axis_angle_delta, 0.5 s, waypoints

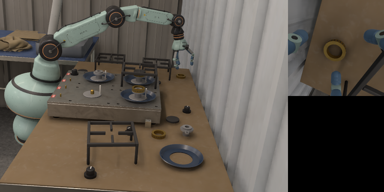R 684 147 95, 24 -4 -97, -96 15 -24, 88, tips 0 -52 146, 45 26 147, -45 26 147. Base. Camera 450 -1790 659, 1 93 -37, 100 2 7

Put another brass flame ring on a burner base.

position: 2.1 4.0 -4.0; rotation: 0.26 -0.90 -0.34 1.7; gripper: 8.8; thumb: 0.0 0.0 0.0; index: 0.0 0.0 0.0; middle: 0.0 0.0 0.0
base: 0.0 0.0 0.0
